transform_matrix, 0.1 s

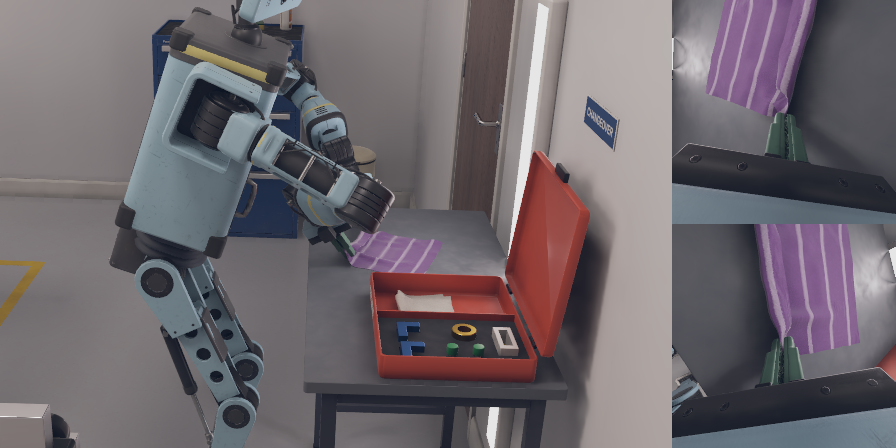R 320 -4 29, 55 21 -81, 83 -20 52, 3. L 373 205 26, 39 -46 -80, -83 21 -52, 2. Base. Camera 231 -2024 887, 3 93 -36, 100 -1 4
right matrix: 0.057 0.831 0.553 0.320 0.957 -0.203 0.206 -0.004 0.284 0.518 -0.807 0.029; gripper: 0.003
left matrix: -0.408 -0.827 0.386 0.373 -0.864 0.212 -0.457 0.205 0.296 -0.520 -0.801 0.026; gripper: 0.002
base: 0.000 0.000 0.000

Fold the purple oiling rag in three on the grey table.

right matrix: 0.057 0.831 0.553 0.320 0.957 -0.203 0.206 -0.005 0.284 0.518 -0.807 0.029; gripper: 0.018
left matrix: -0.408 -0.827 0.386 0.374 -0.864 0.214 -0.455 0.204 0.294 -0.520 -0.802 0.027; gripper: 0.000
